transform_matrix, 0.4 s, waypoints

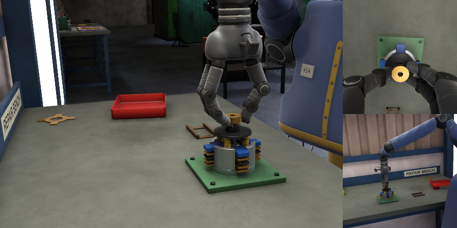R 701 274 126, 1 0 -100, 96 -27 1, 26, tips 0 -26 177, 15 22 177, -15 23 178. Base. Camera 1172 902 347, -45 -85 -27, -88 48 -4
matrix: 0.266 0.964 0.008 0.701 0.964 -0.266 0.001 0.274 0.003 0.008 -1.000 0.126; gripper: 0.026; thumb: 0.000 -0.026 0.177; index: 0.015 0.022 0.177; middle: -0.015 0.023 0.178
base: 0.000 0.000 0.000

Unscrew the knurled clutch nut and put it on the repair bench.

matrix: 0.826 0.563 0.007 0.701 0.563 -0.826 -0.003 0.274 0.004 0.006 -1.000 0.129; gripper: 0.037; thumb: 0.000 -0.032 0.176; index: 0.015 0.029 0.177; middle: -0.015 0.029 0.178
